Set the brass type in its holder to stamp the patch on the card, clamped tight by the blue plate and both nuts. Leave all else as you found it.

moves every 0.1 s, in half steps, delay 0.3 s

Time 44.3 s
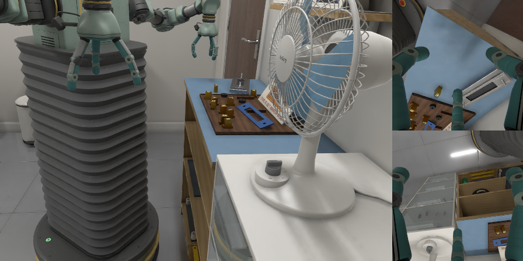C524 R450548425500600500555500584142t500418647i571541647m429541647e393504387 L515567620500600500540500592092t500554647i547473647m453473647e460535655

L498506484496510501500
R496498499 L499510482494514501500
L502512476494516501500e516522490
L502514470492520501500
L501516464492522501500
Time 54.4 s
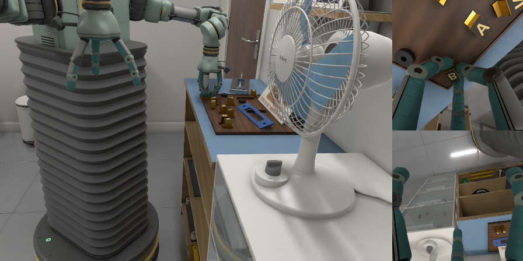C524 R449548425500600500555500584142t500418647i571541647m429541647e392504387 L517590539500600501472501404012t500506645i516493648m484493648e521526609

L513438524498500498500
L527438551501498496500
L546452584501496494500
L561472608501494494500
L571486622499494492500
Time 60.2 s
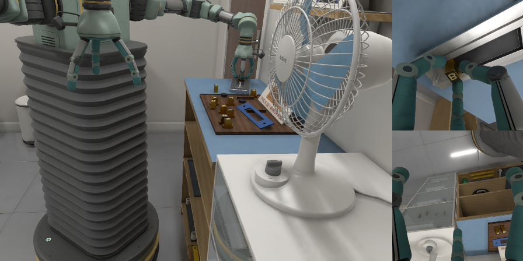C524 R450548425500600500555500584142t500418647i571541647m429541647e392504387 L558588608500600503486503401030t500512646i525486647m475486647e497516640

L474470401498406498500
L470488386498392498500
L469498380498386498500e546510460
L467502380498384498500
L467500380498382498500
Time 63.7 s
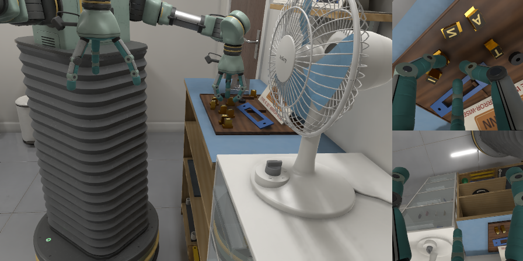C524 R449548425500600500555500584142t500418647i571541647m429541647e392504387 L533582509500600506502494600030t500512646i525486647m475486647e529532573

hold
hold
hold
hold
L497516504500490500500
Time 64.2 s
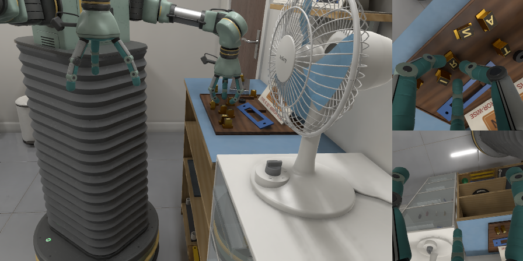C524 R449548425500600500555500584142t500418647i571541647m429541647e392504387 L530582503501598517502482598030t500512646i525486647m475486647e530527564

L497534508500480500500
L497546510
L499540510500490500500
L499524506
L499510504500498500500
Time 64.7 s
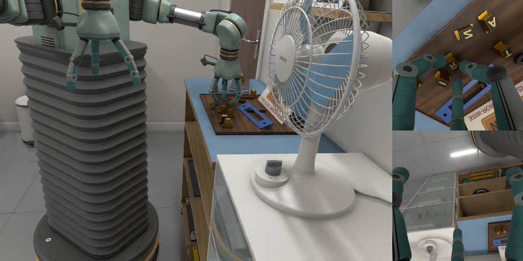C524 R449548425500600500555500584142t500418647i571541647m429541647e392504387 L530584504500598518498482598030t500512646i525486647m475486647e530529564

hold
hold
hold
Lt500493498i491505500m509505500
hold
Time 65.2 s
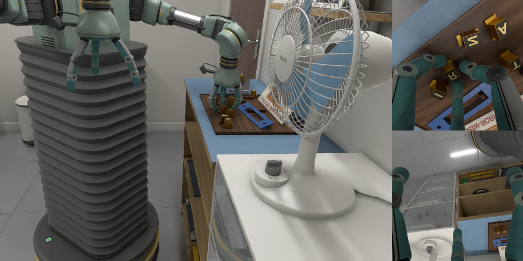C524 R449548425500600500555500584142t500418647i571541647m429541647e392504387 L530590505499598518493482598030t500512646i525486647m475486647e529533565

Lt500494499i491505500m510505500
Li491504499m507504499
Lt500497499i489505498m512506497
Lt500496499i487505497m514506496
Lt500495498i484505494m516506494
Li481504492m518506492
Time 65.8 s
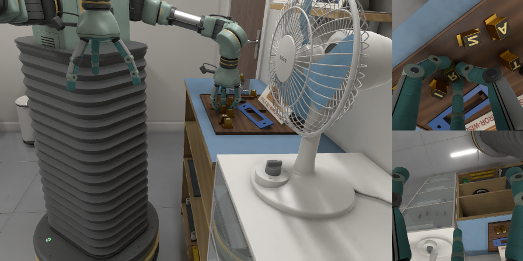C524 R449548425500600500555500584142t500418647i571541647m429541647e392504387 L530590505499598518493482598017t500506645i519490648m481490648e529533565

Lt500497498i480503492m519505492
Lt500499499i479502492m520504492
hold
hold
L498476500t500500499i493501496m507502496
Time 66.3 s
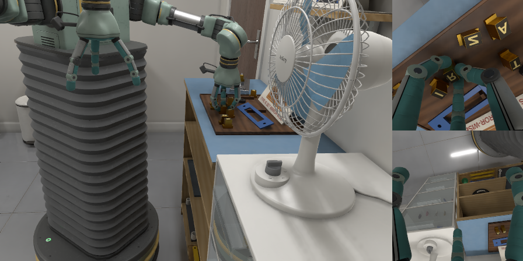C524 R449548425500600500555500584142t500418647i571541647m429541647e392504387 L530589505499598517493483598014t500504645i519491650m481491649e529533565

L500452500500506500500i492501495m509501495
L508436526497532504500i491500496m511501495
L515442561495564507500i487501494m515501493
L525462601492596511500t500500501i482503493m519502492
L530480624490616513500i480503492m521501492
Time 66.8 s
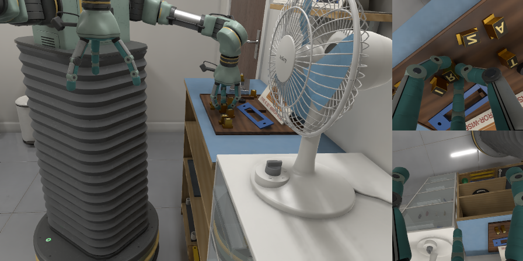C524 R449548425500600500555500584142t500418647i571541647m429541647e392504387 L530587505499598518494482598015t500504644i519491649m481491649e530531565

L534490637490626513500
L536494641490630511500
L534496639493632507500
L534496639493632505500
L533496634496632501500
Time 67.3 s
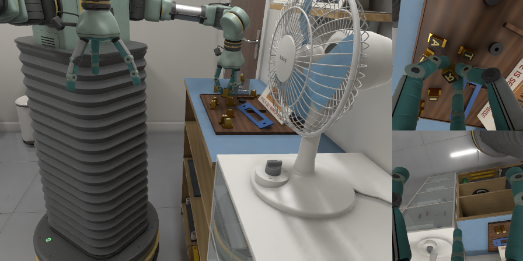C524 R449548425500600500555500584142t500418647i571541647m429541647e392504387 L535579524502599511557490581016t500504645i520490649m482490649e529521587

L533496632496630499500
L531496628496626497500
L530496624497620495500
L528496622499618494500
L529494620499616492500
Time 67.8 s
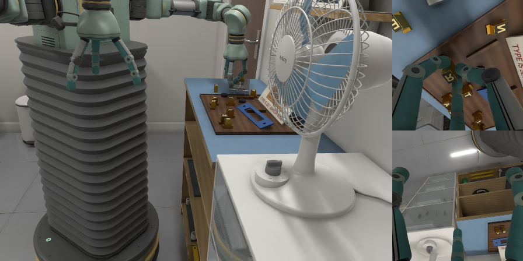C524 R449548425500600500555500584142t500418647i571541647m429541647e392504387 L543579553505600503600495499016t500504645i520490649m482489649e516516618

L529494620501616490500
L529494618502614488500
L527496615502612486500
L525496607502604486500
L520496594502592486500
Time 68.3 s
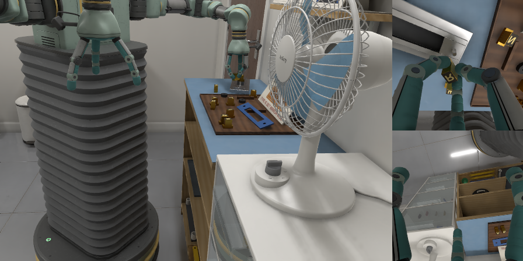C524 R449548425500600500555500584142t500418647i571541647m429541647e392504387 L550579579508600495563491423016t500504645i520490649m482489649e500515637

L516494571502570488500
L511494548501550492500
L504496525503528494500
L501496510
hold
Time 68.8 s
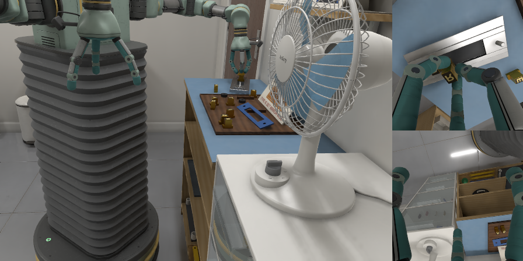C524 R450548425500600500555500584142t500418647i571541647m429541647e392504387 L556579601511599488495489401016t500504645i520490649m482488649e489514645

L498496500500500500500
L496496499
hold
hold
hold
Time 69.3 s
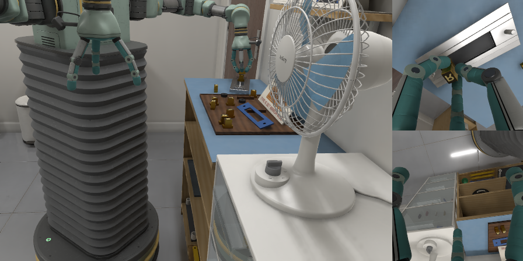C524 R450548425500600500555500584142t500418647i571541647m429541647e392504387 L557578604512598488482490402016t500504645i519490649m482488649e488514646

L496496497
L496494497
hold
L496494497
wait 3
L472500500504502503500
Re504500501 L441506499509502507500e482506511
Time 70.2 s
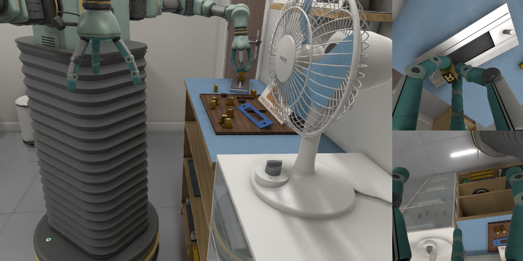C524 R450548425500600500555500584142t500418647i571541647m429541647e392504387 L557578604512598487482490402016t500504645i519490649m482488649e488514646

L401512499518502513500e469506518
L379516500522500517500e465506519
L377522500522500517500
L397530501518500515500
L433540500
L468546499505500505500
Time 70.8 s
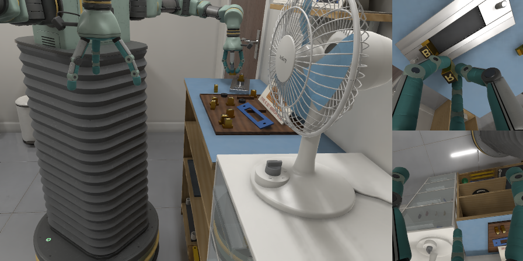C524 R450548425500600500555500584142t500418647i571541647m429541647e392504387 L543581604506600495482497402016t500504645i519490649m482488649e483515648

L490540499
L498528500
L498514500
hold
hold
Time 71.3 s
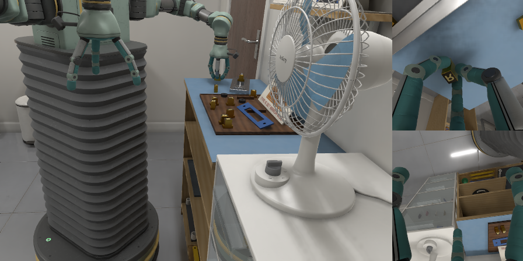C524 R449548425500600500555500584142t500418647i571541647m429541647e393504387 L530588605499600504482503402016t500504645i519490649m482488649e480515650

hold
hold
Lt500508502i504498500m497498500
Li507496500m493496500
Li510494500m490494500
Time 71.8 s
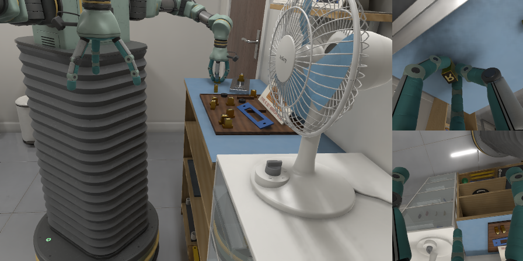C524 R449548425500600500555500584142t500418647i571541647m429541647e393504387 L530592605499600504482503402016t500504645i519490649m482488649e481515650

Lt500502500i506496500m493497500
Li501499499m498500499
Li497501498m501502498
hold
Li499500499
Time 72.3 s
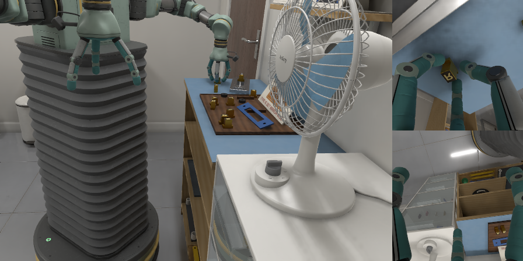C524 R449548425500600500555500584142t500418647i571541647m429541647e393504387 L530591605499600504482503402033t500512647i527486649m474484649e481515650

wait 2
L498482498
L498464498
L498450500498502500500
L497448506498506500500
L497466510496508497500
L496486514494510497500
hold
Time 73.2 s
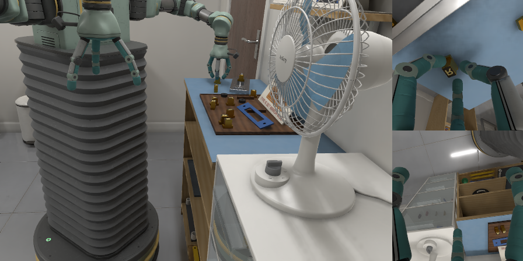C524 R450548425500600500555500584142t500418647i571541647m429541647e393504387 L530587604499600503482503402030t500512646i525486647m476486647e480514650

L499500506
hold
hold
hold
L496516499500502500500
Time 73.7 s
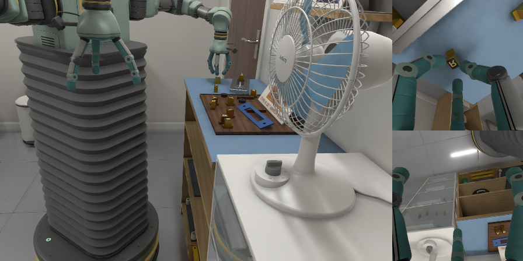C524 R449548425500600500555500584142t500418647i571541647m429541647e393504387 L530584606500600500477500403030t500512646i525486647m476486647e477514652

L496534497
Re502500500 L498546498e511510496
L498540498
L498524500
hold
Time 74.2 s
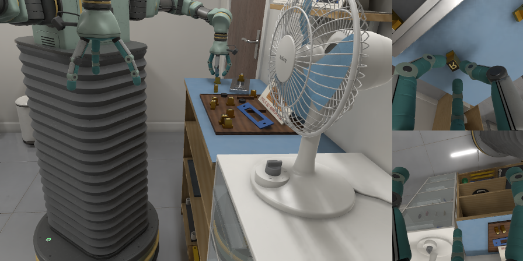C524 R449548425500600500555500584142t500418647i571541647m429541647e393504387 L530586606500600500476500403030t500512646i525486647m476486647e477514651

hold
hold
Lt500493498i492504500m508505500
Li491505500m509505500
Li491505500m509506500
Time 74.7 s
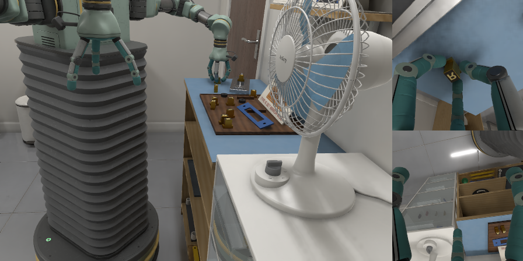C524 R450548425500600500555500584142t500418647i571541647m429541647e393504387 L530592606500600500476500403030t500512646i525486647m476486647e478515651

Li493504500m506504500
Lt500497500i491505499m507504499
Lt500496499i488505497m510504497
L498498500t500495499i486506495m513505495
Lt500494498i483506492m516505493
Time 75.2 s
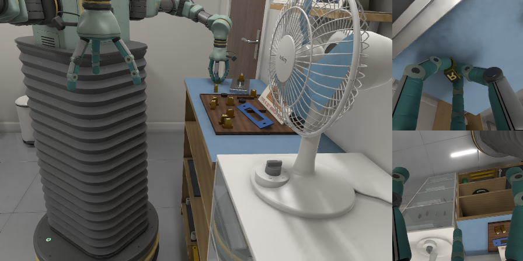C524 R450548425500600500555500584142t500418647i571541647m429541647e393504387 L530592606500600500476500403014t500506645i518491648m483491648e478515651

Lt500495497i482506492m517505492
Li482505492m518504492
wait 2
L498478500
L502458500
L522438499499500496500
L547432497499496492500
L580444492500494488500
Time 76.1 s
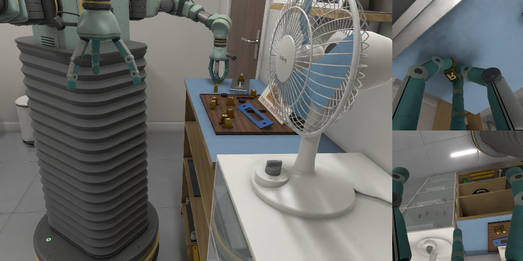C524 R450548425500600500555500584142t500418647i571541647m429541647e393504387 L530590606500600500476500403012t500505645i516492649m484491648e478515651

L603462489500490484500
L605478489500490484500
L590486493500492486500
L563488495500494488500
L541490498
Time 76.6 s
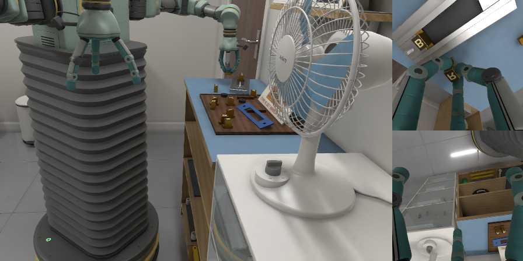C524 R449548425500600500555500584142t500418647i571541647m429541647e393504387 L544580605507600500480502402012t500505645i516492649m484491648e483514649

L521492497501498494500
hold
hold
hold
hold
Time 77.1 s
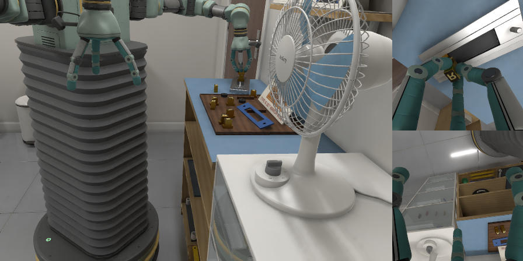C524 R449548425500600500555500584142t500418647i571541647m429541647e392504387 L557578604514599500483503401012t500505645i516492649m484491648e490514644

L496500497500498500500
L497506495
L497514495498498500500
L497520495
L496522499
L496522499
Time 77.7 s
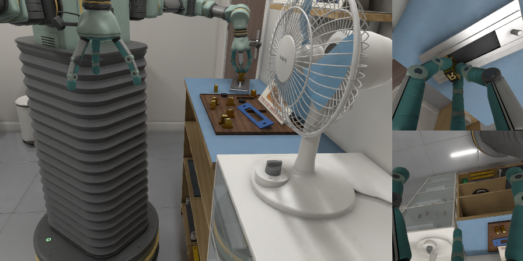C524 R450548425500600500555500584142t500418647i571541647m429541647e392504387 L557579604514599501484503401012t500505645i516492649m484491648e491514644

L498520500
L498516500
L498510500
L496504499
L496500499
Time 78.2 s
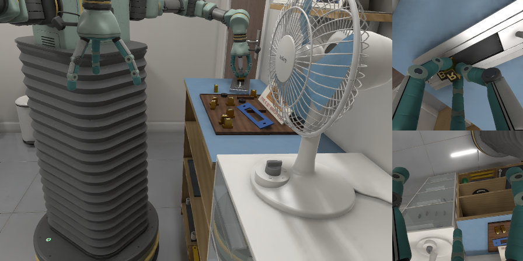C524 R450548425500600500555500584142t500418647i571541647m429541647e392504387 L557584603514599500484502401012t500505645i516492649m484491648e491515644

L494498499
L494498501502500502500
L496498499501500506500
L500500500502500510500
L502500498504500515500
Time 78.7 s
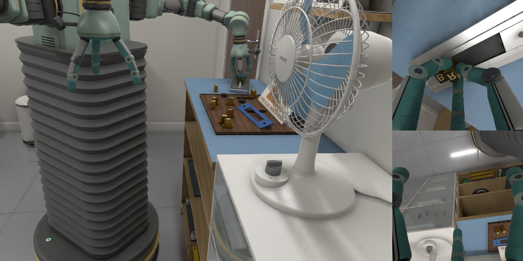C524 R450548425500600500555500584142t500418647i571541647m429541647e392504387 L556586603514599500484502401012t500505645i516492649m484491648e491515643

L502502500504500517500
L504502501504500517500
L502502502
L502500502501500506500
hold
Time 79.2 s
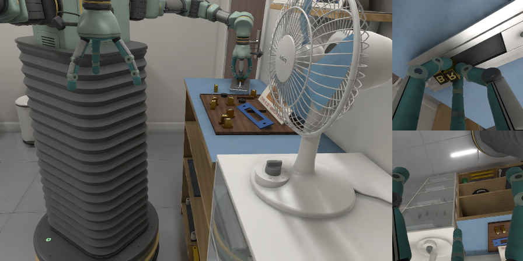C524 R450548425500600500555500584142t500418647i571541647m429541647e392504387 L557587603505600502484503401012t500505645i516492649m484491648e495515641

hold
hold
L498498500
hold
Lt500511502i510495500m491495500
Lt500516503i508495499m492495499
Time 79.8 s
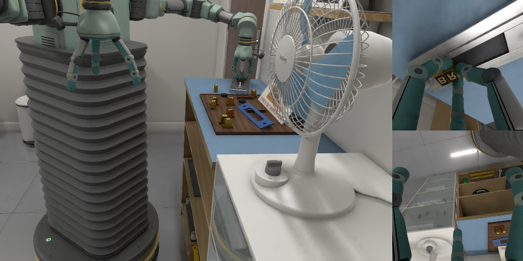C524 R449548425500600500555500584142t500418647i571541647m429541647e392504387 L557588604501600502484502401012t500505645i516492649m484491648e498516639

Lt500516503
Lt500503501i506496500m493496500
Lt500495500i502498500m498498500
Lt500492499
Li499500499m501500499
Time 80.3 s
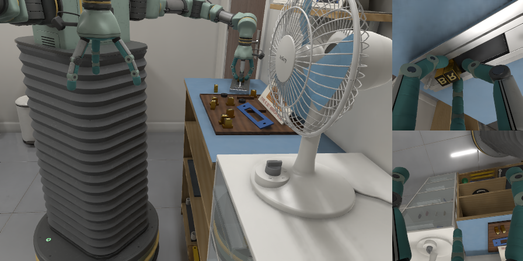C524 R450548425500600500555500584142t500418647i571541647m429541647e392504387 L557588604501600502484503401028t500516647i522488648m478488648e498516639

hold
hold
hold
L498474500
L495452493500498500500
L490440460500494500500
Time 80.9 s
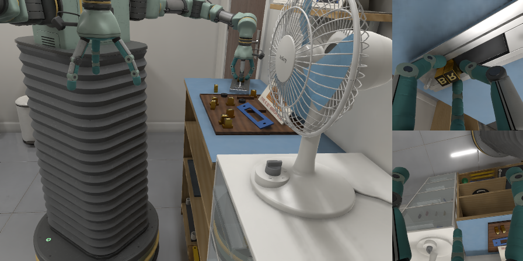C524 R450548425500600500555500584142t500418647i571541647m429541647e392504387 L557588604501600502484503401030t500512647i524486647m476486647e498516639

L482450420500488500500
L475470381500484500500e544496462
L472488360500480500500e558496448
L470498350498478500500e566496437
L468502348498476500500e567502427
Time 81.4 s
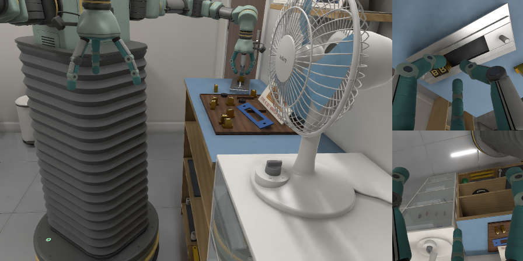C524 R449548425500600500555500584142t500418647i571541647m429541647e392504387 L556580599501600502487502401030t500512647i524486647m476486647e499515638

L466500347498476500500e571502416
L466500347498476500500
L468500348498476500500
L468502346498476500500
L468502348498476500500
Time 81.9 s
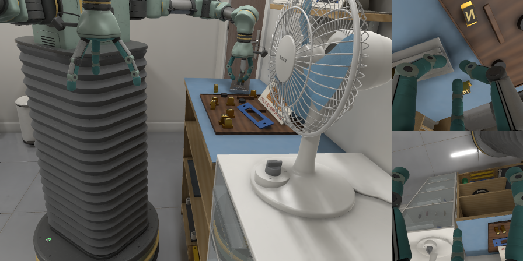C524 R450548425500600500555500584142t500418647i571541647m429541647e392504387 L550580564500600502505502400030t500512647i524486647m476486647e511515625

L468502348498476500500
L468502348498476500500
L468502348498476500500
L468502350498478500500
L471500356498478500500
